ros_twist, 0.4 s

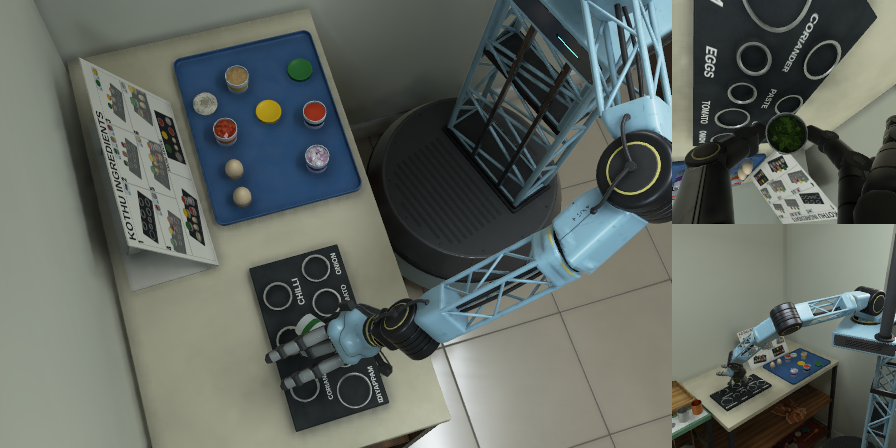R 761 241 106, 35 -46 -82, 94 15 31, 47, tips 0 -33 175, 30 126 155, 0 37 178, -30 125 156. Camera 1029 518 1702, -25 -26 -93, -81 59 6

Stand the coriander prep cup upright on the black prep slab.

twist: {linear: {x: 0.029, y: 0.026, z: -0.004}, angular: {x: 0.46, y: -0.40, z: -0.34}}
gripper: {position: 0.032}
thumb: {thumb_x: 0.000, thumb_y: 0.000, thumb_z: 0.000}
index: {index_x: 0.000, index_y: 0.000, index_z: 0.000}
middle: {middle_x: 0.000, middle_y: 0.000, middle_z: 0.000}
ring: {ring_x: 0.000, ring_y: 0.000, ring_z: 0.000}
